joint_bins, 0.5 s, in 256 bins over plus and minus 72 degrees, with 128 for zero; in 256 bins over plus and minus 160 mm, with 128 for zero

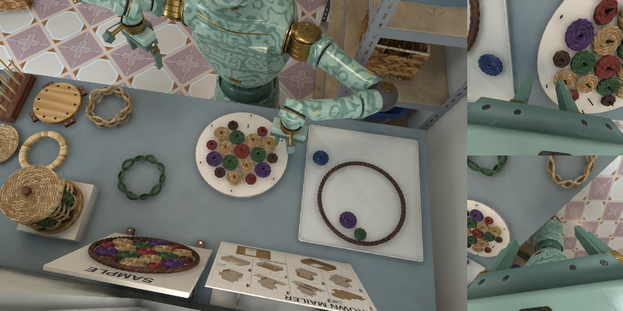R joints 147 51 -85 119 -102 136 -137, 397 -210 281, 1 0 -100, -33 -95 0, 110. L joints 111 71 -84 130 136 -118 103, 435 297 86, 1 0 -100, 8 -100 0, 44. Torso joints 154. Base. Camera 965 332 1140, -37 -16 -92, -37 93 -1

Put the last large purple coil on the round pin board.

128 128 128 128 128 128 128 255 122 135 133 91 124 124 89 169 128 128 128 128
